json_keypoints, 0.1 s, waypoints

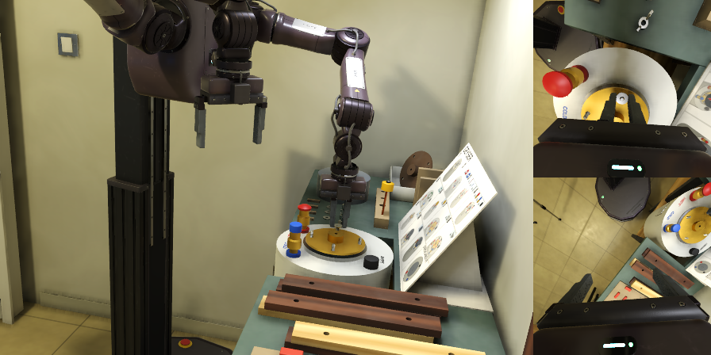R 323 -280 1158, 0 -1 -100, 58 82 -1, 110. L 449 86 885, 0 0 -100, 91 41 0, 20. Base. Camera 833 -1193 1430, -40 86 -31, 90 44 6
{"right": {"points": [322.9, -279.6, 1277.7, 285.4, -333.5, 1158.1, 360.5, -227.4, 1157.4]}, "left": {"points": [448.8, 85.5, 1004.5, 467.3, 93.8, 884.5, 430.5, 77.3, 884.5]}, "base": [0.0, 0.0, 0.000]}

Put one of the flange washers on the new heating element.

{"right": {"points": [323.8, -280.1, 1278.1, 286.3, -334.0, 1158.4, 361.4, -227.9, 1157.7]}, "left": {"points": [448.8, 85.0, 994.5, 458.0, 89.6, 874.5, 439.7, 81.5, 874.5]}, "base": [0.2, 0.2, 0.000]}
